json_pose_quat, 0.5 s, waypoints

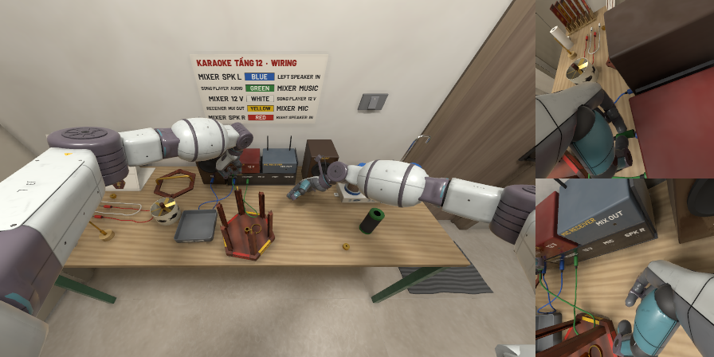R 633 -94 104, -41 82 -40, 70 0 -71, 15, tips 24 33 133, 26 83 135, 9 54 93. L 771 172 112, 9 -24 -97, 21 -95 25, 0, tips 22 -44 132, 27 -69 135, 9 -55 80. Base. Head 0 45. Camera 120 0 743, 71 0 -71, 0 -100 0
{"right": {"position": [0.633, -0.094, 0.104], "rotation": [0.543, -0.704, -0.454, -0.057], "gripper": 0.015, "thumb": [0.024, 0.033, 0.133], "index": [0.026, 0.083, 0.135], "middle": [0.009, 0.054, 0.093]}, "left": {"position": [0.771, 0.172, 0.112], "rotation": [0.124, 0.986, 0.108, 0.031], "gripper": 0.000, "thumb": [0.022, -0.044, 0.132], "index": [0.027, -0.069, 0.135], "middle": [0.009, -0.055, 0.080]}, "base": [0.000, 0.000, 0.000], "head": [-0.001, 0.784]}

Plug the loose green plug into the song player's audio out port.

{"right": {"position": [0.633, -0.094, 0.105], "rotation": [0.544, -0.704, -0.454, -0.056], "gripper": 0.014, "thumb": [0.024, 0.034, 0.133], "index": [0.025, 0.083, 0.135]}, "left": {"position": [0.765, 0.170, 0.114], "rotation": [0.124, 0.985, 0.116, 0.028], "thumb": [0.026, -0.058, 0.125], "index": [0.030, -0.055, 0.127], "middle": [0.009, -0.055, 0.079]}, "head": [-0.002, 0.784]}
